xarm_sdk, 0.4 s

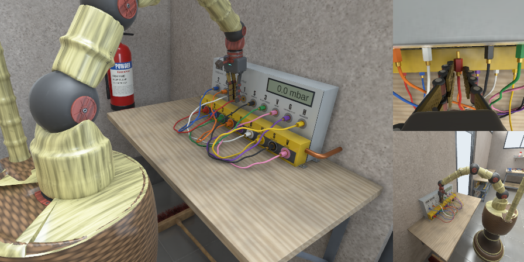R 787 82 156, 13 -3 -99, -24 -97 0, 16. Base. Camera -174 -527 527, 68 59 -43, 66 -75 4
arm.set_servo_cartesian([786.9, 82.2, 155.9, 179.8, -7.7, -13.6])
arm.set_gripper_position(106)
base.move(0.0, 0.0, 0.0)

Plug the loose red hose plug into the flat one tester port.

arm.set_servo_cartesian([795.4, 79.6, 156.3, 179.9, -7.2, -12.8])
arm.set_gripper_position(1)
base.move(-0.1, 0.0, 0.0)
